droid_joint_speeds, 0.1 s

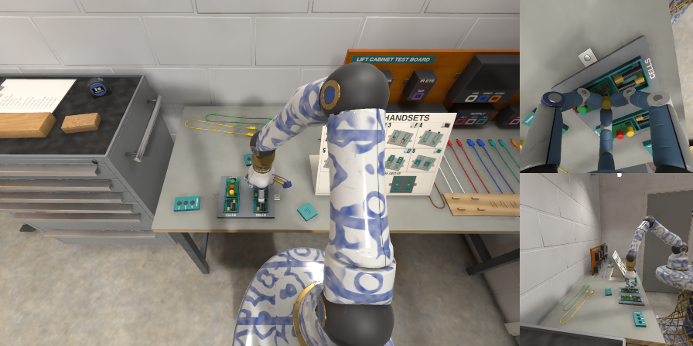R joints 1 45 25 112 -34 29 -73, 465 149 44, 1 3 -100, -51 86 2, 12, tips 0 -14 131, 12 7 132, -12 7 132. Torso joints 581. Base. Camera 12 151 795, 58 0 -82, 0 -100 0

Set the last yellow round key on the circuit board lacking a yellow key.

[-0.04, 0.03, -0.04, 0.01, -0.02, -0.04, 0.03, 1.00, 0.000, 0.000, 0.000, 0.000, 0.000, 0.000, 0.000, 0.000, 0.000, 0.000, 0.000, 0.000, 0.00]
